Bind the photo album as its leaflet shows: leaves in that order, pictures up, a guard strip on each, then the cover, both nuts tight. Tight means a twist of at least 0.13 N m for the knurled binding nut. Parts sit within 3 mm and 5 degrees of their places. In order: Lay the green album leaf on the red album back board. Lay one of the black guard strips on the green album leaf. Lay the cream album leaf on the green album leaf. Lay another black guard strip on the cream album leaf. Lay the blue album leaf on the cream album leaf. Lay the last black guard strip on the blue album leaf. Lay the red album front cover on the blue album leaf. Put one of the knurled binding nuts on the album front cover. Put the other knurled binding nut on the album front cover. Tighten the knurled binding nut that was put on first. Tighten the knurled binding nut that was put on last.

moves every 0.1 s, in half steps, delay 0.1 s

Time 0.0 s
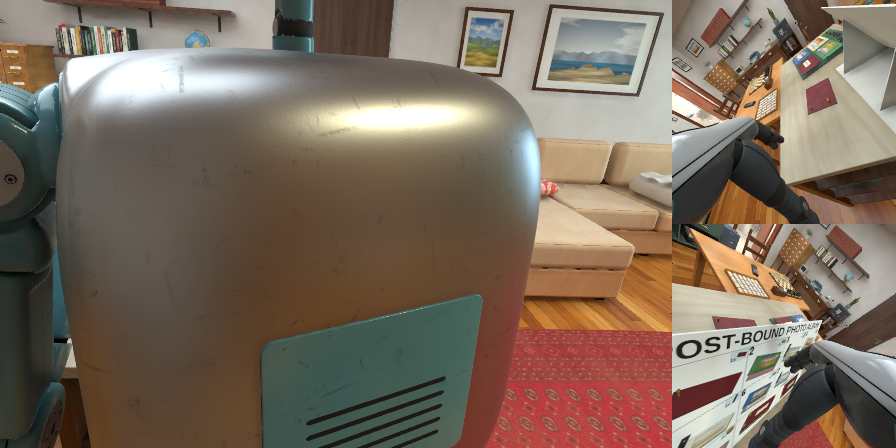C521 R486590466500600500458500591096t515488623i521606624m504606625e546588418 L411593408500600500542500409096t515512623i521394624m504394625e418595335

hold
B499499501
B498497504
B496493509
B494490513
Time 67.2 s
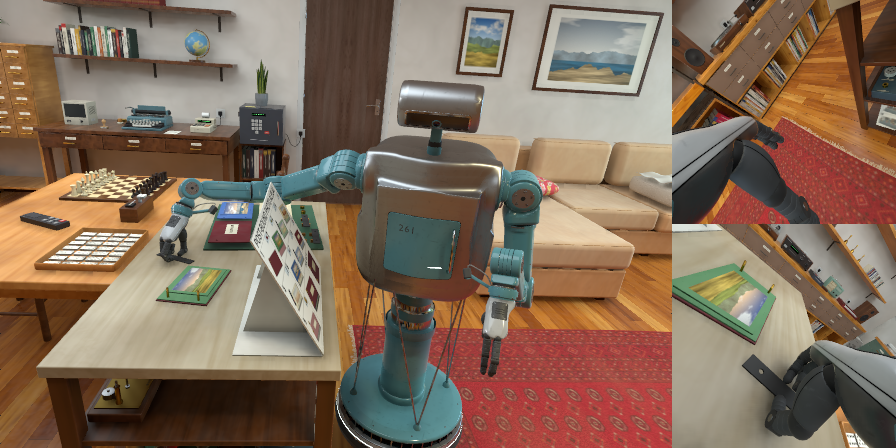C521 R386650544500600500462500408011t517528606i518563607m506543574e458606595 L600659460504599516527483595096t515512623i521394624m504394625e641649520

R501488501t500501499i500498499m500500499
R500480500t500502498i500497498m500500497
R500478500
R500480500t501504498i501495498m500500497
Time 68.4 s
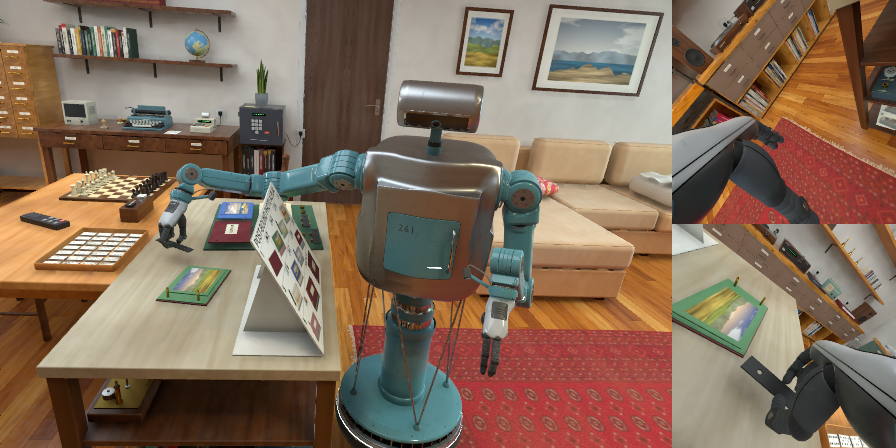C521 R386638544500600500462500408010t518529607i518563608m506544566e456602595 L600659460504599516527483595096t515512623i521394624m504394625e641649520

hold
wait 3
R504500483500498500500
R509500465499494499500
R516500440497488497500
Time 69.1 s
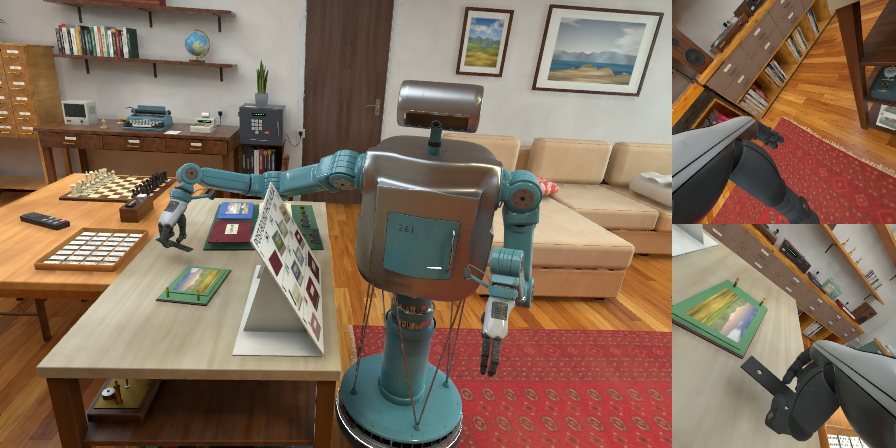C521 R386638543500600500462500407010t518529607i518563608m506545565e456602595 L599659460504599516527483595096t515512623i521394624m504394625e641649520

R519502420499484496500
R521502408499482496500
R523502401499480496500e469476463
R524500399499480496500
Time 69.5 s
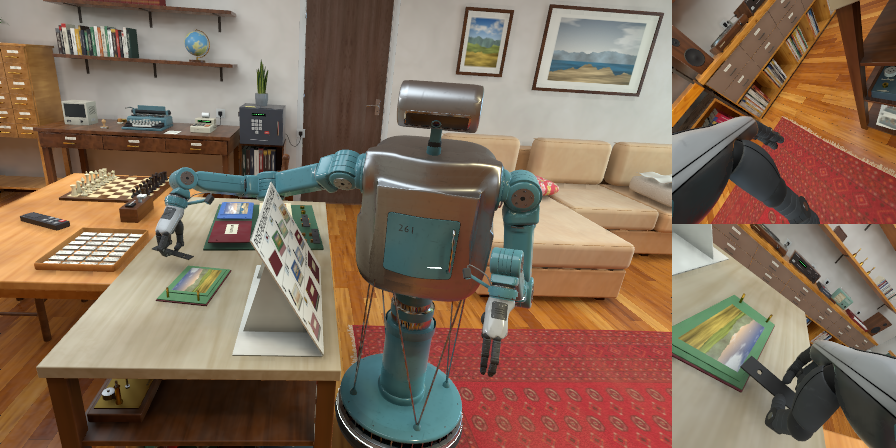C521 R390638528503600500472500404010t518529607i518563608m506545565e452601589 L599659460504599516527483595096t515512623i521394624m504394625e641649520

R523500401497480497500
R523502403496482496500
R520502412496484496500
R514500433497488497500
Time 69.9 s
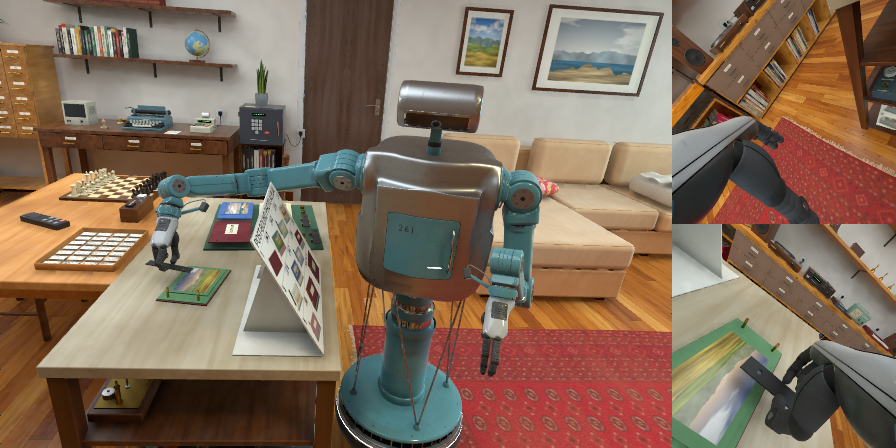C521 R396639507506600500486500401010t518529607i518563608m506545565e445594580 L599659460504599516527483595096t515512623i521394624m504394625e641649520

R509500457499492499500
R505500479499496499500
R502500493
R500500497
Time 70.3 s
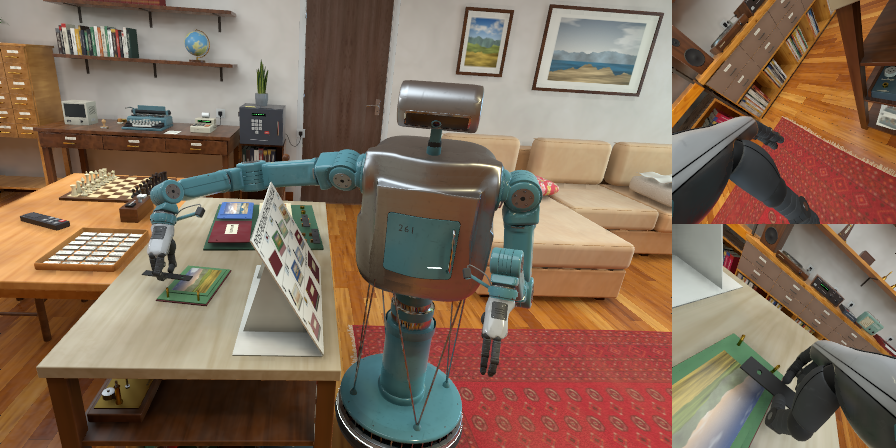C521 R398639496508600499493500400010t518529607i518563608m506545565e441588573 L600659460504599516527483595096t515512623i521394624m504394625e641649520

hold
hold
hold
hold
R513500491
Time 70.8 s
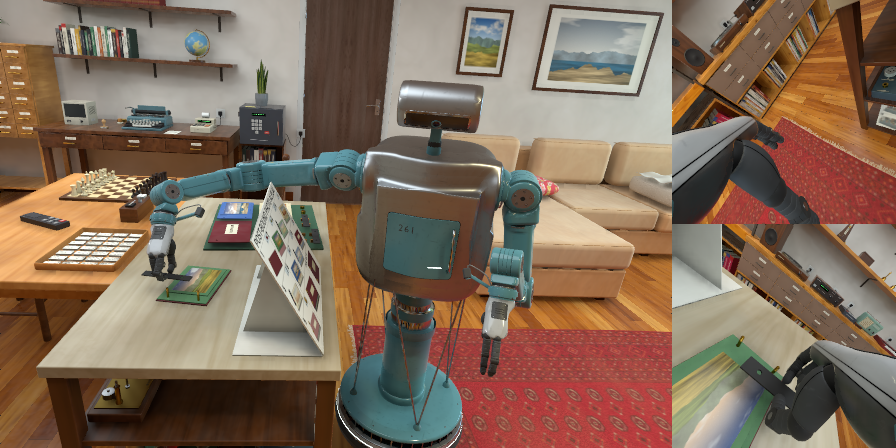C521 R398639496508600499493500400010t518529607i518563608m506545565e441588573 L600659460504599516527483595096t515512623i521394624m504394625e641649520

R529502482e501496507
R541502474e501496507
R545502470500500497500e499498499
R544502468
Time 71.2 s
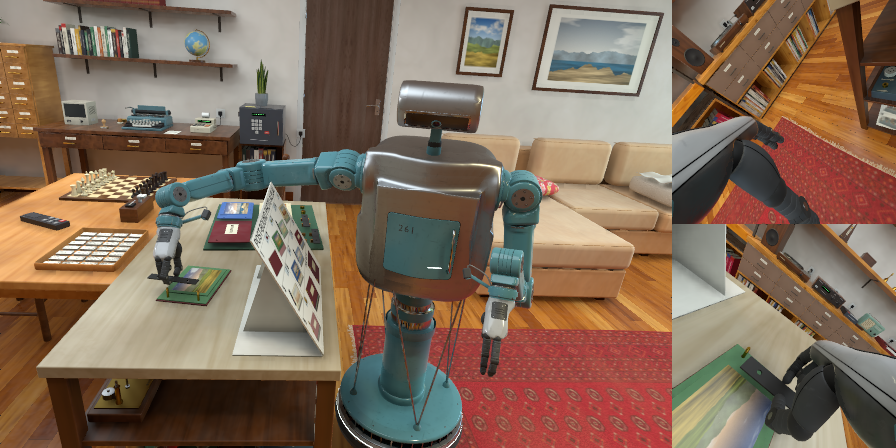C521 R404639492508600499493500400010t518529607i518563608m506545565e441587574 L600659460504599516527483595096t515512623i521394624m504394625e641649520

R540502469500500497500
R528506477
R513508485
R503506492
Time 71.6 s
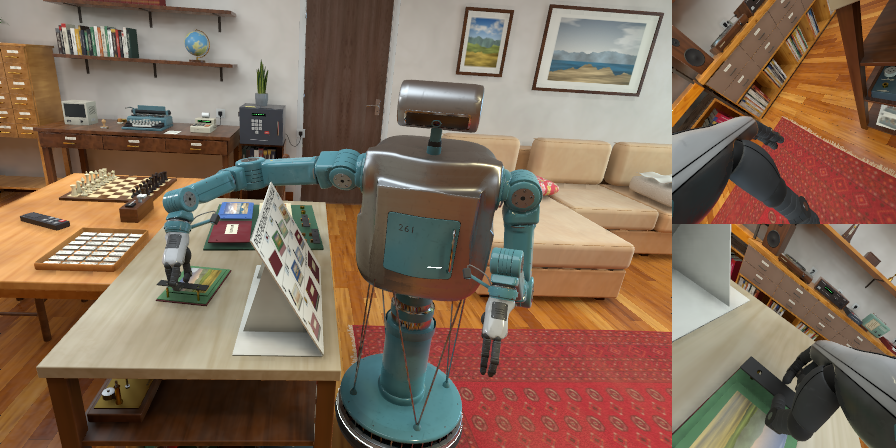C521 R412640486510600500493500400010t518529607i518563608m506545565e441586573 L600659460504599516527483595096t515512623i521394624m504394625e641649520

R502502496t499503498
hold
hold
hold
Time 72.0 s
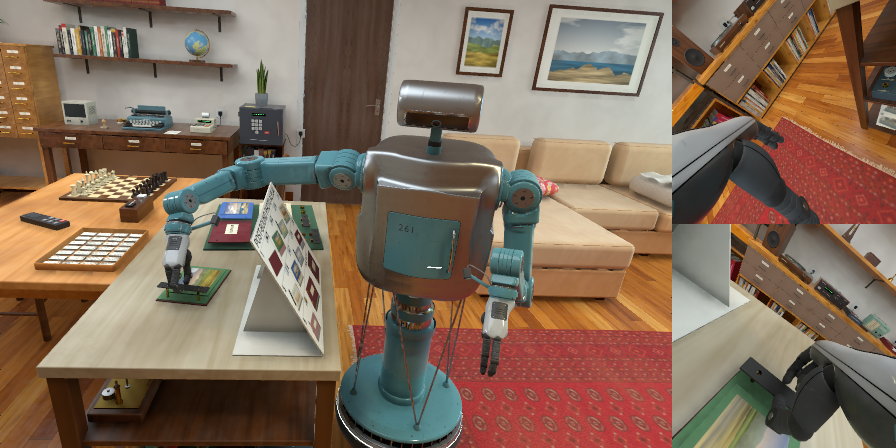C521 R412640485510600499493500400010t517529607i518563608m506545565e440585572 L600659460504599516527483595096t515512623i521394624m504394625e641649520

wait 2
R499502496500502500500
R497504494
R497504494500502500500
R499504496
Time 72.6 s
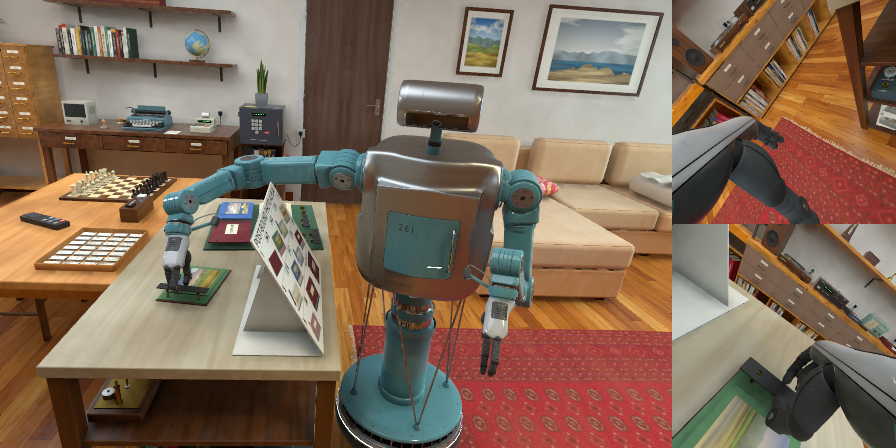C521 R412641485510600499492500400010t517529607i518563608m506545565e440584572 L600659460504599516527483595096t515512623i521394624m504394625e641649520

R499504496
R499504496
R500502500
R500504503
